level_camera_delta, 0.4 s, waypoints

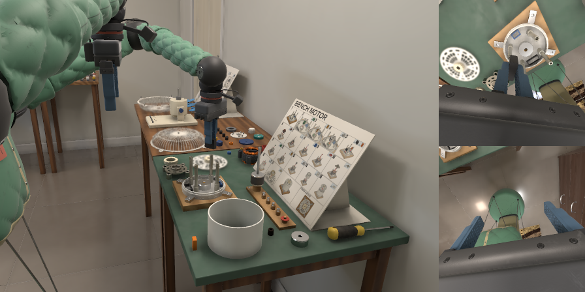R -224 171 733, 0 100 0, 22 0 -98, 110. L -17 362 1025, 0 100 0, -54 0 -84, 13. Camera 540, 1 35 94, 100 -3 0

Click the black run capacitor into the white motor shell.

R500500500 L451501460500551500487
